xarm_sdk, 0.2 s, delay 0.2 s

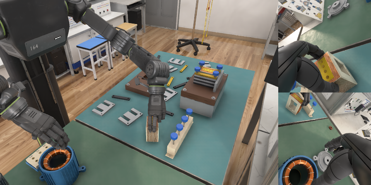R 453 -290 183, 0 0 -100, 93 37 0, 81, tips 13 -10 103, 18 89 104, 3 90 105, -11 90 102, -24 88 86. L 624 10 74, -1 0 -100, -45 89 0, 56, tips 13 -6 105, 20 -75 106, 5 -75 105, -8 -33 51, -18 -33 46. Base. Camera 886 -479 617, -44 68 -58, 85 53 -3
right.set_servo_cartesian([452.9, -290.1, 182.6, -179.9, -0.1, 111.9])
right.set_gripper_position(850)
right.move_thumb(12.5, -10.4, 103.3)
right.move_index(17.7, 89.0, 104.3)
right.move_middle(3.3, 89.6, 105.3)
right.move_ring(-10.5, 89.9, 102.2)
right.move_little(-23.7, 87.9, 85.8)
left.set_servo_cartesian([623.9, 9.9, 73.8, 180.0, -0.3, -153.2])
left.set_gripper_position(595)
left.move_thumb(12.7, -5.8, 104.8)
left.move_index(19.7, -74.9, 105.7)
left.move_middle(5.5, -74.8, 105.2)
left.move_ring(-8.1, -33.3, 50.6)
left.move_little(-17.6, -32.8, 45.5)
base.move(0.0, 0.0, 0.0)

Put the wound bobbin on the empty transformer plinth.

right.set_servo_cartesian([452.0, -290.1, 183.1, -180.0, -0.1, 111.9])
left.set_servo_cartesian([612.7, 26.8, 101.2, 180.3, 0.2, -150.2])
left.set_gripper_position(440)
left.move_thumb(14.7, -31.8, 100.8)
left.move_index(18.8, -61.8, 105.5)
left.move_middle(5.2, -61.5, 103.2)
left.move_ring(-8.2, -33.4, 49.5)
left.move_little(-17.6, -32.8, 43.8)
base.move(-0.1, 0.0, 0.0)
